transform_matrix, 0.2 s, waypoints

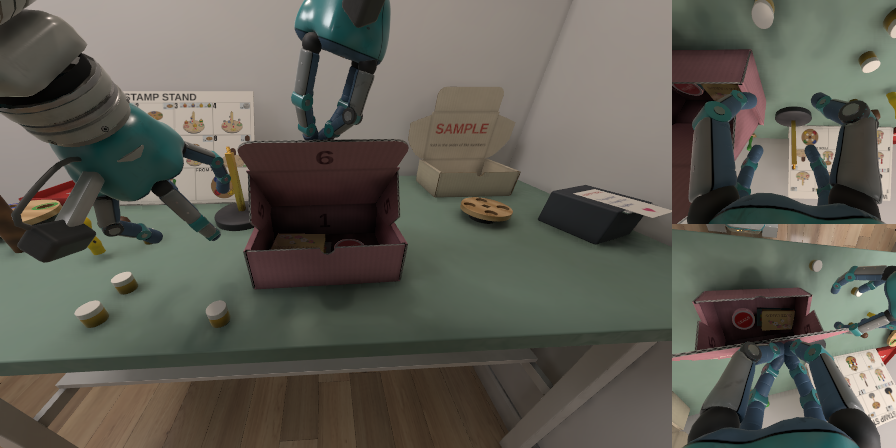R 437 1 1069, 12 29 -95, 66 69 29, 1, tips 0 -7 123, 7 0 123, 0 7 123, -7 0 123. L 423 162 987, 54 -2 -84, -60 70 -40, 79, tips 0 46 124, 46 0 123, 0 -46 123, -46 0 123. Base. Head -3 30. Camera 167 -5 1108, 86 -5 -50, -5 -100 0
right matrix: -0.739 0.662 0.124 0.437 0.666 0.689 0.285 0.001 0.104 0.293 -0.950 1.069; gripper: 0.001; thumb: 0.000 -0.007 0.123; index: 0.007 0.000 0.123; middle: 0.000 0.007 0.123; ring: -0.007 0.000 0.123
left matrix: -0.594 -0.595 0.542 0.423 -0.715 0.699 -0.016 0.162 -0.369 -0.397 -0.840 0.987; gripper: 0.079; thumb: 0.000 0.046 0.124; index: 0.046 0.000 0.123; middle: 0.000 -0.046 0.123; ring: -0.046 0.000 0.123
base: 0.000 0.000 0.000
head: -0.053 0.524

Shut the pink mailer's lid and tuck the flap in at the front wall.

right matrix: -0.745 0.654 0.129 0.427 0.659 0.695 0.286 0.000 0.097 0.298 -0.950 1.059; gripper: 0.000; thumb: 0.000 -0.006 0.123; index: 0.006 0.000 0.123; middle: 0.000 0.006 0.123; ring: -0.006 0.000 0.123
left matrix: -0.642 -0.647 0.411 0.448 -0.712 0.702 -0.009 0.169 -0.283 -0.299 -0.912 0.988; thumb: 0.000 0.047 0.124; index: 0.047 0.000 0.123
